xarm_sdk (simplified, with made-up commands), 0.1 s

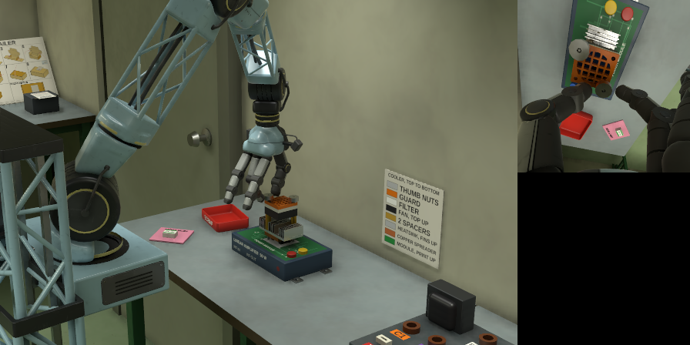R 621 127 184, 1 0 -100, -98 -19 -1, 34, tips 0 -29 176, 30 111 168, 0 28 178, -30 113 166. Camera -611 -1433 896, 58 75 -32, 79 -61 0
arm.set_servo_cartesian([620.8, 127.4, 183.7, -179.6, -0.1, -79.1])
arm.set_gripper_position(189)
arm.move_thumb(0.0, -29.4, 175.9)
arm.move_index(30.3, 111.2, 167.7)
arm.move_middle(0.0, 27.7, 177.8)
arm.move_ring(-30.3, 113.3, 165.8)

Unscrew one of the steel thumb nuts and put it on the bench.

arm.set_servo_cartesian([621.0, 127.4, 184.5, -179.6, -0.1, -92.6])
arm.set_gripper_position(184)
arm.move_thumb(0.0, -29.3, 176.3)
arm.move_index(30.3, 123.2, 158.7)
arm.move_middle(0.0, 26.7, 177.8)
arm.move_ring(-30.3, 123.3, 157.8)
